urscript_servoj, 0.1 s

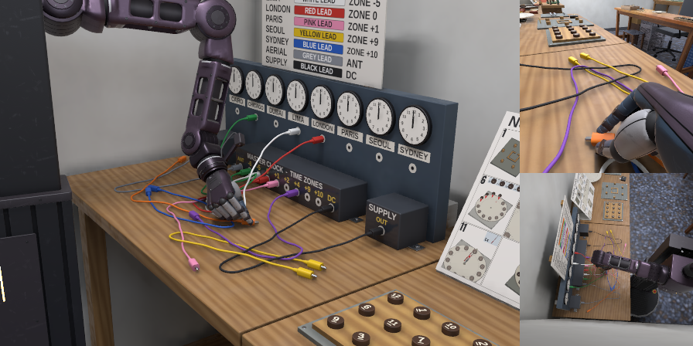R joints -26 89 -76 106 59 -46 -99, -139 -475 16, -31 -55 -78, -87 50 0, 1, tips 6 29 105, 13 47 106, 6 38 53, -9 36 47, -18 35 43. Torso joints 722. Base. Camera -1236 -51 492, 88 -36 -31, -38 -93 0
servoj([-0.4547, 1.5459, -1.3335, 1.8536, 1.0357, -0.8059, -1.7305])
rq_move(252)
set_thumb([0.006, 0.029, 0.105])
set_index([0.013, 0.047, 0.106])
set_middle([0.006, 0.038, 0.053])
set_ring([-0.009, 0.036, 0.047])
set_little([-0.018, 0.035, 0.043])
set_torso([0.722])
set_base([0.000, 0.000, 0.0000])

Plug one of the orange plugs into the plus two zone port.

servoj([-0.4529, 1.5385, -1.3315, 1.8383, 1.0436, -0.8023, -1.7451])
rq_move(255)
set_thumb([0.014, 0.049, 0.098])
set_index([0.017, 0.028, 0.098])
set_ring([-0.009, 0.035, 0.047])
set_base([0.000, 0.000, 0.0001])
